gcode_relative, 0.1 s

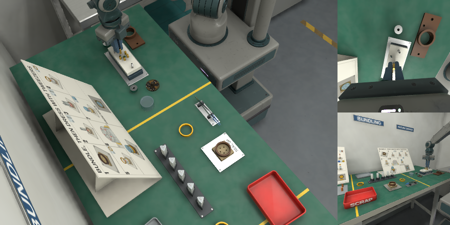R 440 -18 76, 0 -1 -100, -95 -31 0, 6. Camera 697 757 980, -25 -44 -86, -83 56 -5

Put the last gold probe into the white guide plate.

G91 G1 X0.1 Y0.0 Z-2.0 A0.0 B0.0 C0.0 S3.8
